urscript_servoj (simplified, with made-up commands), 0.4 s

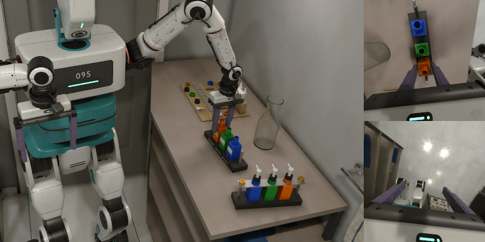R joints 121 47 -91 121 -61 97 -104, 333 -168 257, 0 0 -100, 0 -100 0, 128. L joints 147 19 126 121 35 30 -91, 241 518 78, 0 -1 -100, -9 -100 0, 47. Torso joints 327. Base. Camera 1310 -382 1088, -67 45 -58, 49 87 10
right: servoj([2.1056, 0.8132, -1.5903, 2.1201, -1.0623, 1.6892, -1.8070])
right: rq_move(0)
left: servoj([2.5685, 0.3363, 2.1974, 2.1045, 0.6065, 0.5192, -1.5848])
left: rq_move(162)
set_torso([0.327])
set_base([0.000, 0.000, 0.0000])

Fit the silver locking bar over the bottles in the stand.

right: servoj([2.1068, 0.8092, -1.5898, 2.1197, -1.0612, 1.6891, -1.8037])
left: servoj([2.6885, 0.2528, 2.0227, 2.1187, 0.5111, 0.6663, -1.6226])
left: rq_move(168)
set_base([0.000, 0.000, 0.0002])
